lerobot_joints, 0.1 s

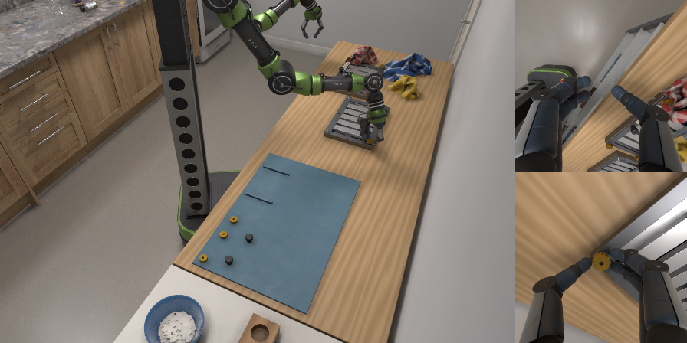R joints 3 27 64 -36 -76 -111, 652 -312 907, -2 1 -100, -37 93 2, 26, tips 0 -22 144, 12 20 146, -12 21 146. L joints 34 15 97 23 -79 146, 541 476 997, 0 -1 -100, 100 -4 0, 30, tips 0 24 145, 12 -23 146, -12 -23 147. Torso joints 737. Base. Camera 103 -1499 1904, 5 72 -69, 100 -8 0
{"right_j1.pos": 3.1, "right_j2.pos": 26.9, "right_j3.pos": 64.5, "right_j4.pos": -36.1, "right_j5.pos": -76.0, "right_j6.pos": -111.0, "right_grip.pos": 20, "right_thumb_x.pos": 0.0, "right_thumb_y.pos": -22.1, "right_thumb_z.pos": 144.4, "right_index_x.pos": 11.5, "right_index_y.pos": 20.5, "right_index_z.pos": 145.8, "right_middle_x.pos": -11.5, "right_middle_y.pos": 20.9, "right_middle_z.pos": 146.1, "left_j1.pos": 33.8, "left_j2.pos": 15.1, "left_j3.pos": 97.3, "left_j4.pos": 23.0, "left_j5.pos": -79.0, "left_j6.pos": 146.5, "left_grip.pos": 24, "left_thumb_x.pos": 0.0, "left_thumb_y.pos": 24.0, "left_thumb_z.pos": 145.4, "left_index_x.pos": 11.5, "left_index_y.pos": -22.7, "left_index_z.pos": 146.5, "left_middle_x.pos": -11.5, "left_middle_y.pos": -23.0, "left_middle_z.pos": 146.6, "t1.pos": 737.1, "forward.pos": 0.0, "left.pos": 0.0, "turn_left.pos": 0.0}

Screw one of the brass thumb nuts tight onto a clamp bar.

{"right_j1.pos": 6.4, "right_j2.pos": 20.8, "right_j3.pos": 73.9, "right_j4.pos": -17.2, "right_j5.pos": -58.3, "right_j6.pos": -152.6, "right_grip.pos": 20, "right_thumb_x.pos": 0.0, "right_thumb_y.pos": -20.8, "right_thumb_z.pos": 144.5, "right_index_x.pos": 11.5, "right_index_y.pos": 19.4, "right_index_z.pos": 145.8, "right_middle_x.pos": -11.5, "right_middle_y.pos": 19.7, "right_middle_z.pos": 146.0, "left_j1.pos": 33.7, "left_j2.pos": 15.1, "left_j3.pos": 97.3, "left_j4.pos": 23.0, "left_j5.pos": -79.0, "left_j6.pos": 146.5, "left_grip.pos": 24, "left_thumb_x.pos": 0.0, "left_thumb_y.pos": 23.4, "left_thumb_z.pos": 145.4, "left_index_x.pos": 11.5, "left_index_y.pos": -22.3, "left_index_z.pos": 146.4, "left_middle_x.pos": -11.5, "left_middle_y.pos": -23.1, "left_middle_z.pos": 146.5, "t1.pos": 737.1, "forward.pos": 0.0, "left.pos": 0.1, "turn_left.pos": 0.0}
